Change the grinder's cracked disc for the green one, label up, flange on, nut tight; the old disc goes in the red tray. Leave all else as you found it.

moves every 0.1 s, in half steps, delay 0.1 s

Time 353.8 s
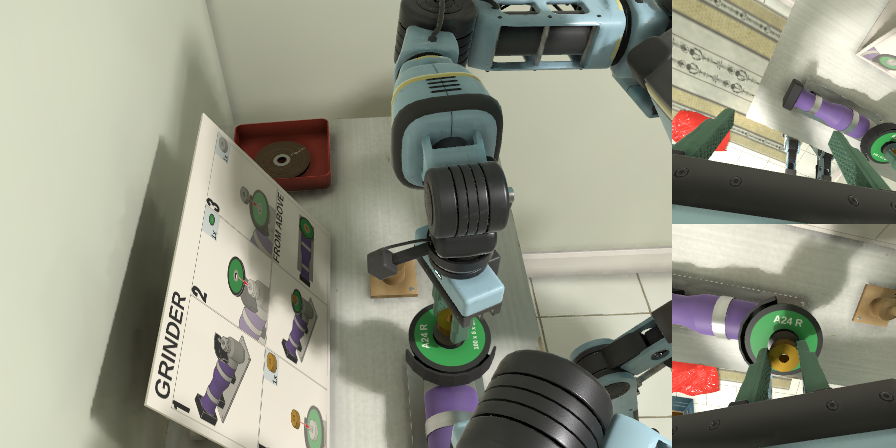C548 R522678364500600500460500592030e522628442 L520650292500600499477501597110e586617260

R500508500
hold
hold
R500502500500546500500e501488498
R500502500500592500500
R500502500500608500500
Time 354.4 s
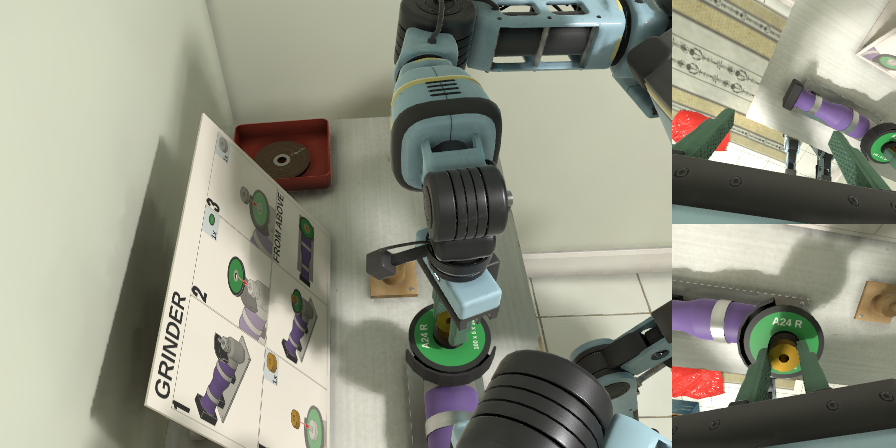C548 R522679364500600500473500596030e522627442 L520650292500600499477501597110e586617260

R500502500498610499500
R501500498498610499500e502488501 Le499500502
R501500498500610500500
R501500498499610502500
R501500498497610500500
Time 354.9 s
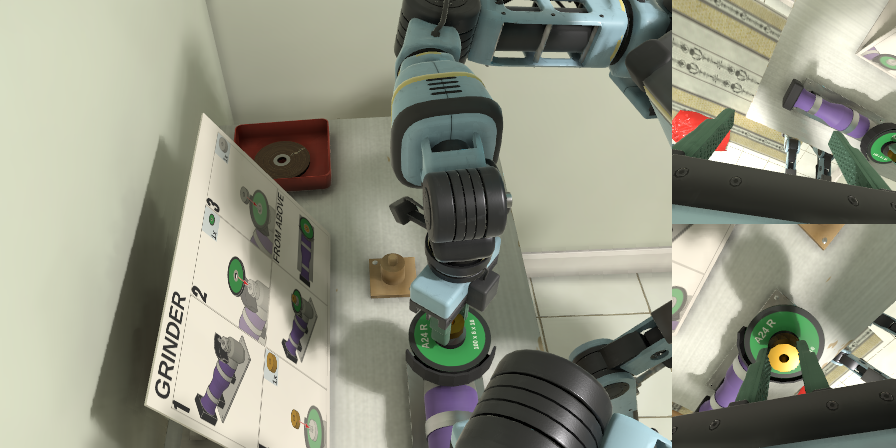C548 R522679364500600501570499572030e522624442 L520650293500600499477501597110e586617260

R501500498499610502500e503484503
R501500498499610502500
R501500498499608502500
R501500498499608502500
R501500498499610502500e504480501
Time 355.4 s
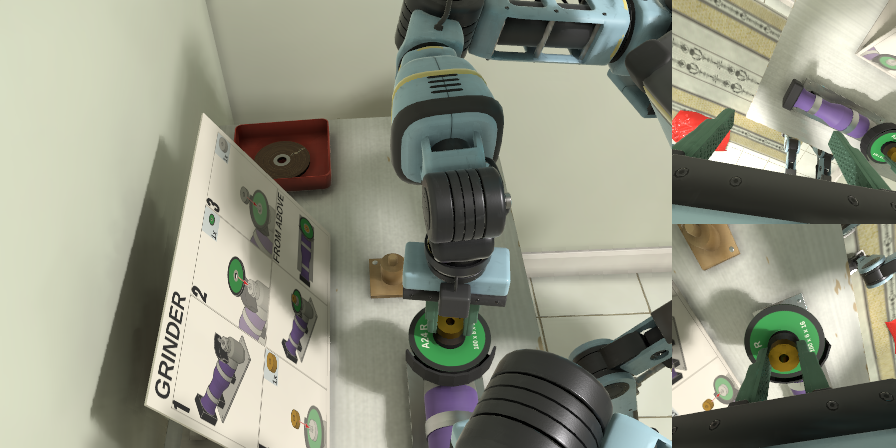C548 R522679364501600501597499476030e523621442 L520650292500600499477501597110e586617260

R501500498499610502500
R501500498499610502500
R501500498499610502500
R501500498500610503500e507476498
R501500498500610503500
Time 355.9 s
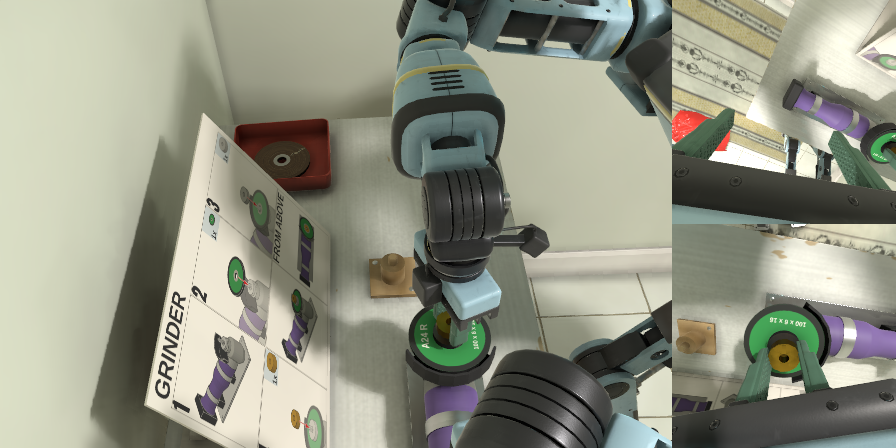C548 R522680364501600500527500404030e524617442 L520650292500600499477501597110e586617260

R501500498499610502500
R501500498500610500500
R501500498500608500500
R501498498500602500500e510474495
R501498498500570500500
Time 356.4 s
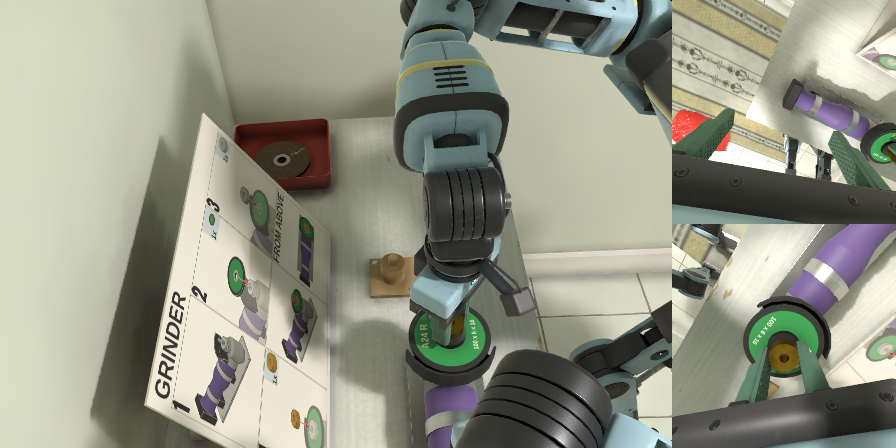C548 R522680364500600500430500428030e525612441 L520650292500600499477501597110e586617260

R501500498500534500515
hold
R500498500
hold
R499500502500492500500
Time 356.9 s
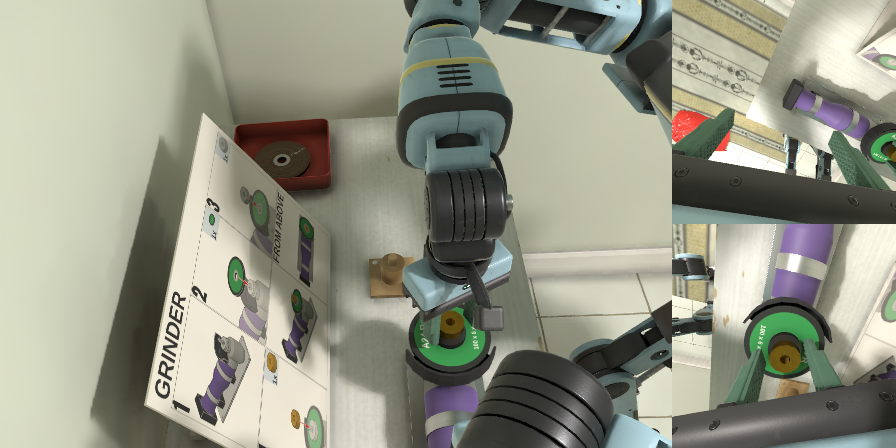C548 R522680364500600500410500456045e526609440 L520650292500600499477501597110e586617260

R499500502500454500500
R500500500500412500500
R500500500502394501500
R500502500502390501500
R500500500500390500500
